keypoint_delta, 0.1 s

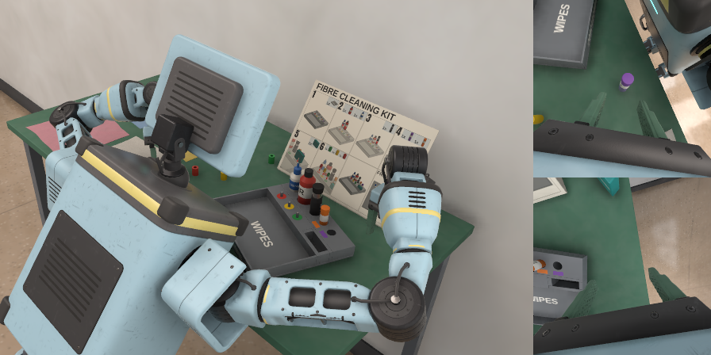R 321 779 925, 0 100 0, 71 0 -70, 89. L -228 824 1241, 16 82 -55, -96 0 -27, 55. Base. Camera 920, 3 56 83, 100 -6 0

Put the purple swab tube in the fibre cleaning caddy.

R500500500 L501501496
